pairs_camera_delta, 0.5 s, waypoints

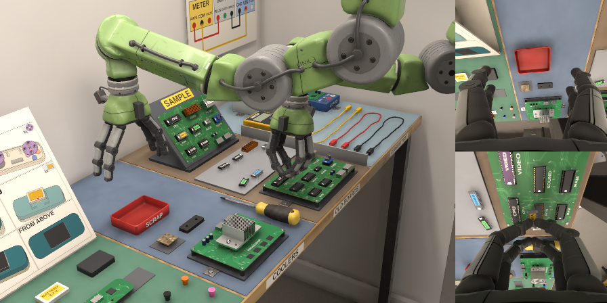R 137 42 1249, -6 94 33, 82 23 -53, 0, tips 18 -4 146, 18 12 147, -18 6 146, -18 -5 146. L -199 16 1138, 3 90 43, 66 -34 67, 126, tips 18 74 147, 18 -74 147, -18 -74 147, -18 74 147. Base. Camera 647, -3 -90 -43

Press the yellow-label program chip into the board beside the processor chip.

R: position x=+12 y=+20 z=-1 rotation rx=-0.1 ry=-0.7 rz=-0.4 grip=-1 thumb thumb_x=+0 thumb_y=+11 thumb_z=-5 index index_x=+0 index_y=-17 index_z=-8 middle middle_x=+0 middle_y=-15 middle_z=-7 ring ring_x=+0 ring_y=+14 ring_z=-7 | L: position x=+0 y=+0 z=+0 | base forward=+0 left=+0 turn_left=+0.0
